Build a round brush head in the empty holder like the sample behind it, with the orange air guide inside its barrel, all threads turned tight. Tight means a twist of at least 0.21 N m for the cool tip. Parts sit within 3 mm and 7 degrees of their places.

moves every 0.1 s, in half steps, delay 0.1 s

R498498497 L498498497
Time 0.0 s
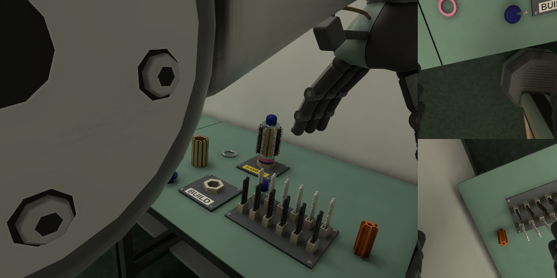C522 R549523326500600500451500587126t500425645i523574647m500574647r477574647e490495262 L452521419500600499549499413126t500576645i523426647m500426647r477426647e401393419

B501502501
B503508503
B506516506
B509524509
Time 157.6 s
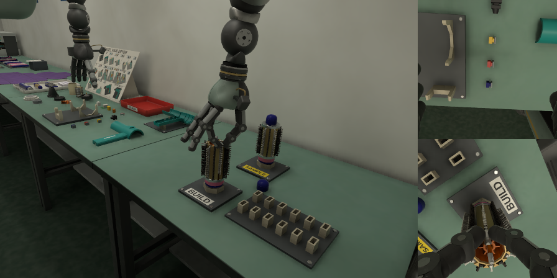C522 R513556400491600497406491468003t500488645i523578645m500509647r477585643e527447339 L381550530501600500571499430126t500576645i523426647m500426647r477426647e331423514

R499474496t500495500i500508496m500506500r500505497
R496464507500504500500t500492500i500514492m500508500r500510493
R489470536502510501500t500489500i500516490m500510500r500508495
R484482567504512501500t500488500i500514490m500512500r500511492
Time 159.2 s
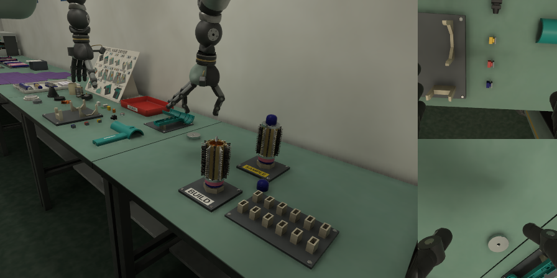C522 R498557472496599511400496502074t500453645i523602629m500545647r477602630e515453398 L381550530501600500571499430126t500576645i523426647m500426647r477426647e331423514

R476530598507516496500
R480544591507516496500
R482568576507518496500
R487580556507518496500
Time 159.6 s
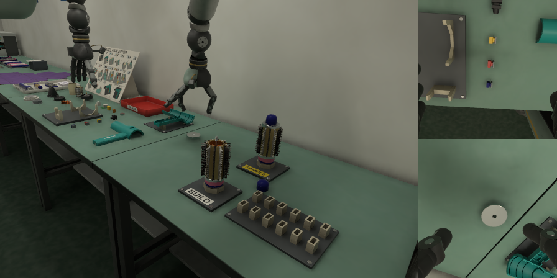C522 R494564490500599515401498513074t500453645i523602629m500545647r477602630e501462414 L381550530501600500571499430126t500576645i523426647m500426647r477426647e331423514

R492582531507516496500
R497572513505512496500
R500556500503508497500
R501534496503504497500
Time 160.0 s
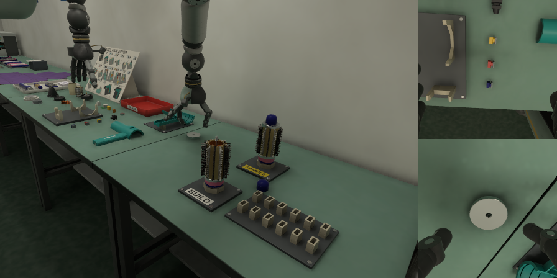C522 R492581498503598518403499524074t500453645i523602629m500545647r477602630e492474419 L381550530501600500571499430126t500576645i523426647m500426647r477426647e331423514

R501516496
hold
hold
R501498496
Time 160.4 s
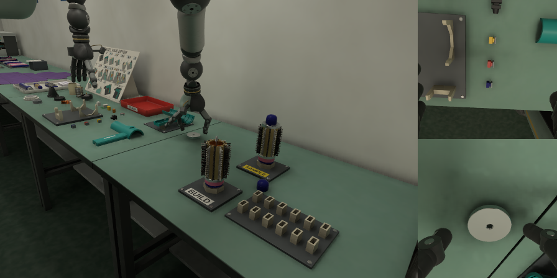C522 R492584497505598519403500525074t500453645i523602629m500545647r477602630e491475419 L381550530501600499571499430126t500576645i523426647m500426647r477426647e331423514

hold
hold
R500498494
hold
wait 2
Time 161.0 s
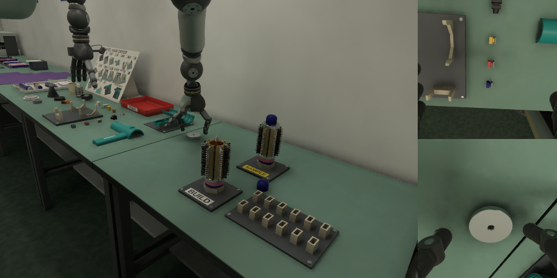C522 R492584497505598519403500525074t500453645i523602629m500545647r477602630e491475418 L381550530501600499571499430126t500576645i523426647m500426647r477426647e331423514

R497510505500502500500t500502500m500498500
R495524512t500504500m500495500
R497530511
R500526508t500504500m500495500
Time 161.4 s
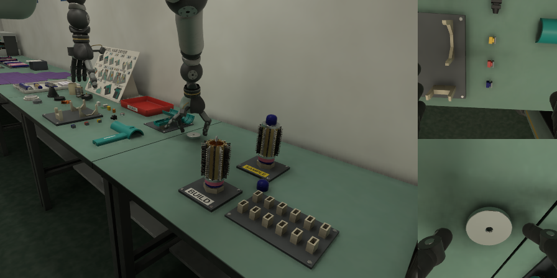C522 R492589499505598519403500525068t500456645i523602629m500541647r477602630e485479421 L381550530501600499571499430126t500576645i523426647m500426647r477426647e331423514

R501514504t500500499m500499500
Rt500504499i500499501m500494499r500499501
R501502496t500507499i500495504m500489498r500496504
Rt500508500i500492506m500489499r500492507
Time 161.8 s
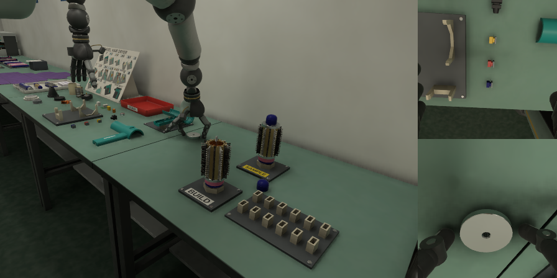C522 R492590500505598519403500525062t500458644i523601630m500537646r477601630e482481423 L381550530501600500571499430126t500576645i523426647m500426647r477426647e331423514

Rt500510500i500493506m500488499
Rt500511499i500494505m500490499r500493505
Rt500512499i500493505m500490499r500494505
Rt500513499r500494504
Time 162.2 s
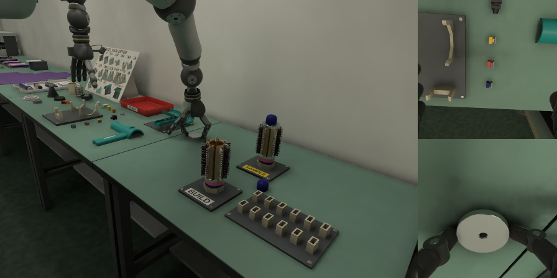C522 R493590500506598519403501526050t500461645i523594636m500528645r477593637e482481423 L381550530501600500571499430126t500576645i523426647m500426647r477426647e331423514

Rm500491498r500493504
Ri500495503m500490498
Ri500494503r500495503
Rr500495503
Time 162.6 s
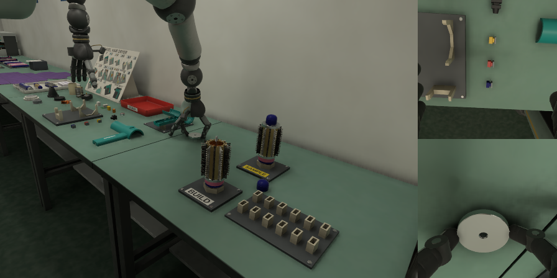C522 R493590500506598519403501526048t500462645i523588641m500528646r477586641e482481423 L381550530501600500571499430126t500576645i523426647m500426647r477426647e331423514

hold
Ri500495502
hold
R495496495i500495502
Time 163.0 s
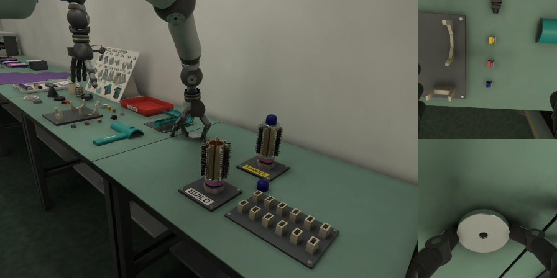C522 R493590500506598519403501526048t500462645i523581644m500528646r477582644e482481423 L381550530501600500571499430126t500576645i523426647m500426647r477426647e331423514

R497474497
R503444497
R508410492m500487497e558438484
R507390479e568424477
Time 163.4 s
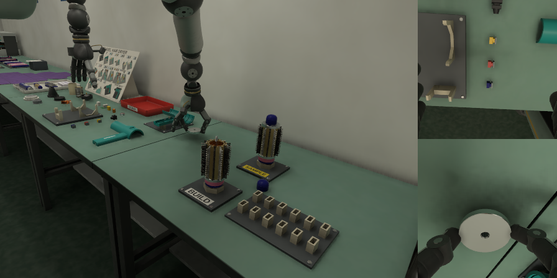C522 R493577500505598519403500525048t500464645i523578645m500530646r477582644e490473420 L381550530501600499571499430126t500576645i523426647m500426647r477426647e331423514

R510384460e576422460
R512390439e579428442
R517410414e579440428
R522434392
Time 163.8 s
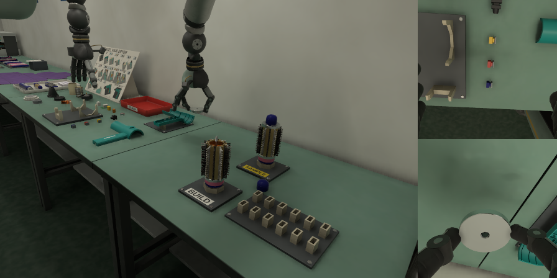C522 R495558488505598520403500526048t500464645i523578645m500530646r477582644e508457408 L381550530501600499571499430126t500576645i523426647m500426647r477426647e331423514

R524458379
R527476374500498500500
R528484370
R526488370e543482388
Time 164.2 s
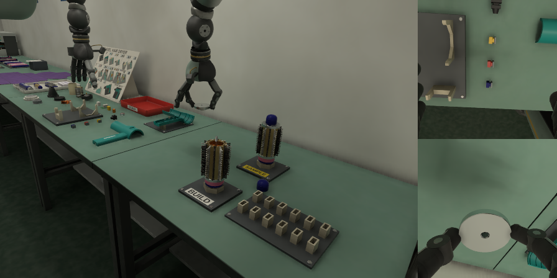C522 R501551462505598520403500525048t500464645i523578645m500530646r477582644e523453384 L381550530501600499571499430126t500576645i523426647m500426647r477426647e331423514

R526490370
R524488373
R526488370
R527490374
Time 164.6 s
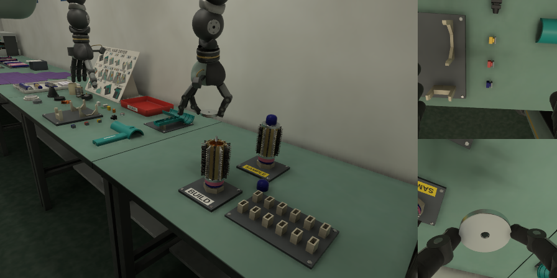C522 R506549434505598520403500525048t500464645i523578645m500530646r477582644e528450357 L381550530501600499571499430126t500576645i523426647m500426647r477426647e331423514

R525490381
R521490397e488492391
R515492421e487490418
R510496445
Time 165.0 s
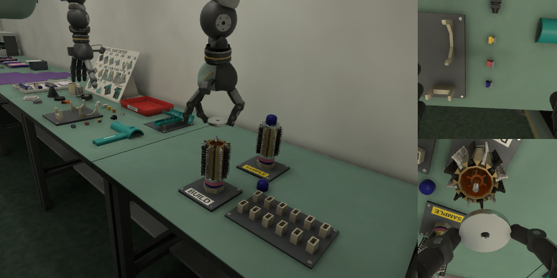C522 R511547412505598520403500525048t500464645i523578645m500530646r477582644e526448332 L381550529501600500571499430126t500576645i523426647m500426647r477426647e331423514

R505498474
R502498491
hold
hold
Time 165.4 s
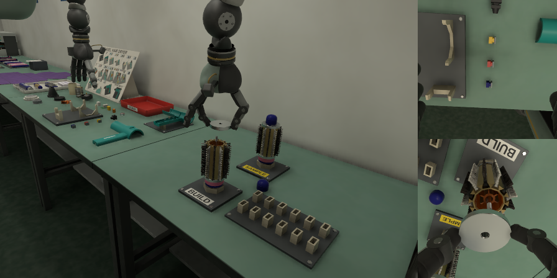C522 R512547409505598520403500525048t500464645i523578645m500530646r477582644e525448328 L381550530500600499571499430126t500576645i523426647m500426647r477426647e331423514

hold
hold
R498500501
hold
hold
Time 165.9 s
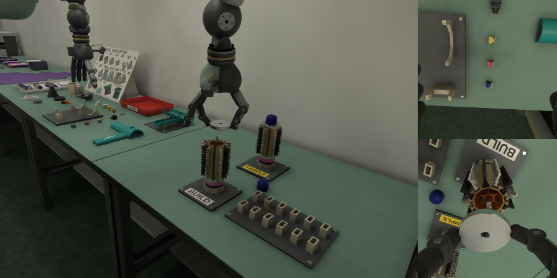C522 R512547409505598519403500525048t500464645i523578645m500530646r477582644e525448329 L381550530501600500571499430126t500576645i523426647m500426647r477426647e331423514

R498498499
hold
hold
R495508491
R490516486499500502500
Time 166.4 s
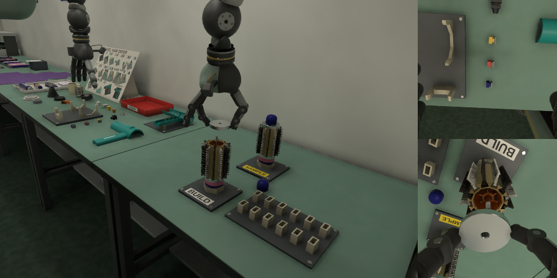C522 R511548409505598519403500525048t500464645i523578645m500530646r477582644e525449328 L381550530501600500571499430126t500576645i523426647m500426647r477426647e331423514

R490520486
R493520491499500502500
R496522495
R497522497
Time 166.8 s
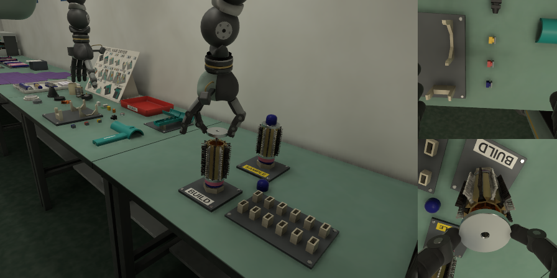C522 R510553407503598518403498525048t500464645i523578645m500530646r477582644e525451329 L381550529501600500571499430126t500576645i523426647m500426647r477426647e331423514

R499520498
R499518498
R498512499
hold
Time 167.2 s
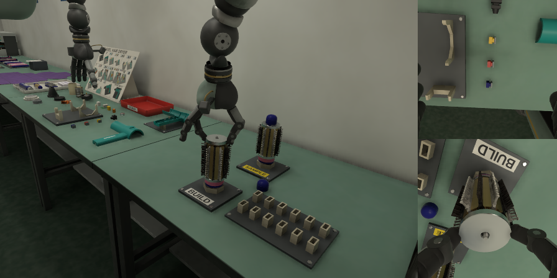C522 R510557407503598518403499525048t500464645i523578645m500530646r477582644e525453329 L381550530500600500571499430126t500576645i523426647m500426647r477426647e331423514

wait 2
R499500498t500505499m500493498
R499502498t500499500m500499500
Rm500501500
Rt500499500
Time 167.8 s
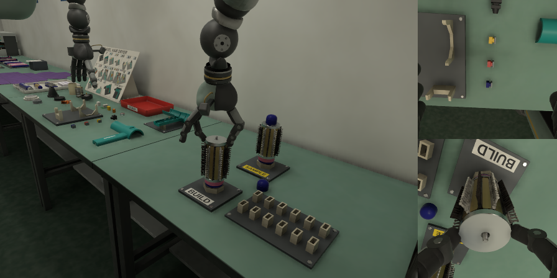C522 R510557407503598518403499525050t500463645i523578645m500531646r477582644e525453329 L381550530501600500571499430126t500576645i523426647m500426647r477426647e331423514

Rt500499500m500501500
R499500498t500499500m500501500
Rt500495500i500502499m500505500r500501499
R499498498t500494500i500512494m500509500r500511493
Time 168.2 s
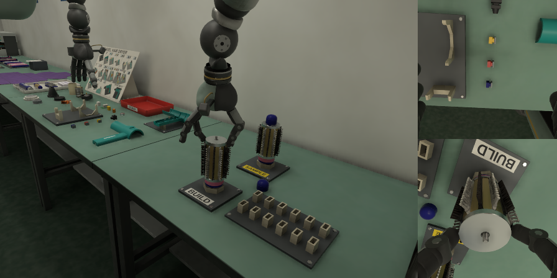C522 R510557407503598518403498525053t500462645i523578645m500532646r477582644e525453329 L381550530501600500571499430126t500576645i523426647m500426647r477426647e331423514

R499482498t500495500i500517491m500510500r500516490
R499464498t500498500i500514492r500516489
R499458498t500501500i500513491m500502500r500511491
R499464498i500510492m500499500r500507494
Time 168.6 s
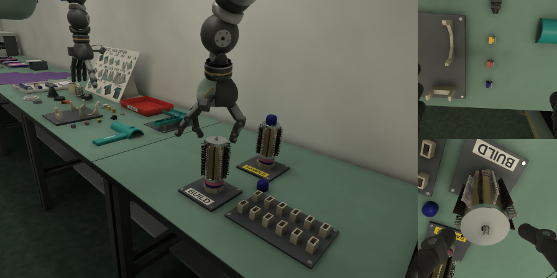C522 R510552407503598518403498525066t500457645i523593637m500541646r477596634e525451328 L381550530500600500571499430126t500576645i523426647m500426647r477426647e331423514

R498478499t500502500m500498500
hold
Ri500502498r500501499
hold
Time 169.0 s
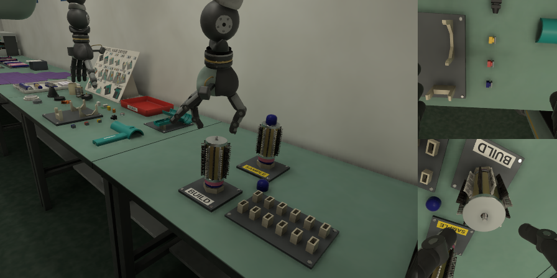C522 R510549407503598518403499525063t500459645i523601630m500540646r477602630e525450327 L381550530501600500571499430126t500576645i523426647m500426647r477426647e331423514

R501498498t500502500i500501499m500498500
R513488501498506501500t500505500m500495500
R530480504496512501500
R563486509494516502500t500502500m500497500
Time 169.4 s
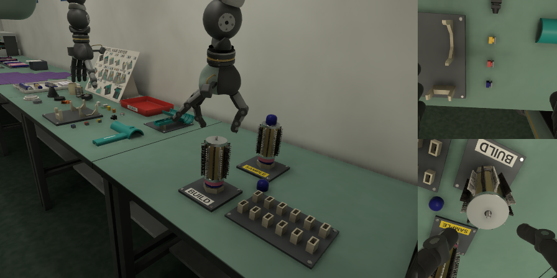C522 R513547407503599517404498529057t500462645i523602629m500536646r477602629e525449328 L381550529501600500571499430126t500576645i523426647m500426647r477426647e331423514

R595498513494520502500t500505499i500497502m500492499r500498502e506488527
R614518516490528503500t500501500i500501500m500499500r500501500
R616540515488534503500t500505499i500499501m500494499r500499501
R591578512489536505500t500500501i500502499m500502500r500501499
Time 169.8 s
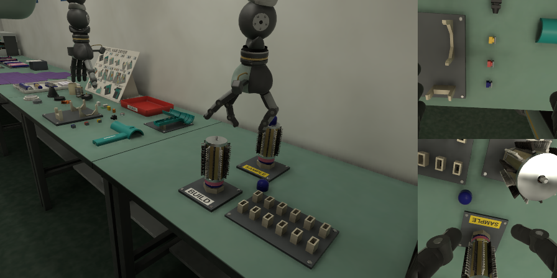C522 R536550411503600509412499547050t500464645i523602630m500532646r477603629e527448337 L381550530500600500571499430126t500576645i523426647m500426647r477426647e331423514

R558608507489534505500t500500501
R527618501490528503500t500499500m500503501r500504497
R508612498492524502500e497556563
R497590497496518501500r500503497e495546549
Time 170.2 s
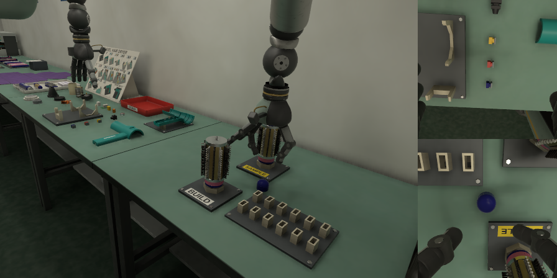C522 R544577412500600501426500567052t500465645i523603629m500534647r477602629e528460351 L381550530501600500571499430126t500576645i523426647m500426647r477426647e331423514

R498560499498512501500r500501499
R497530497
R497510497500502500500
hold
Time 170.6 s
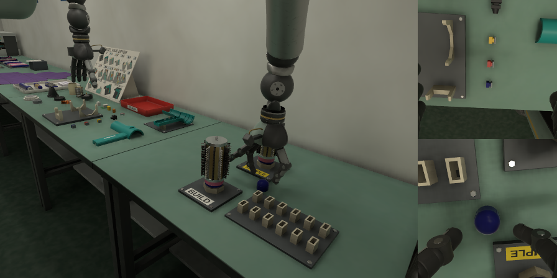C522 R544583412500600500428500570052t500465645i523603629m500534647r477603629e527464355 L381550530501600500571499430126t500576645i523426647m500426647r477426647e331423514

hold
R498514501t500501500m500498500
R498530501t500505500m500495500
R498536501m500495500
R500530500t500505500m500495500
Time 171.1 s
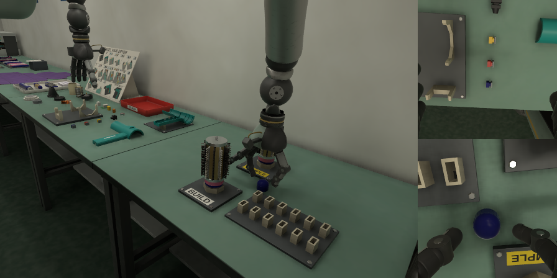C522 R544587412500600500428500570048t500466645i523603629m500532647r477603629e526468358 L381550530501600500571499430126t500576645i523426647m500426647r477426647e331423514

R499516498t500505500m500495500
Rt500505500m500495500
Rt500505500m500495500
Rt500505500m500495500
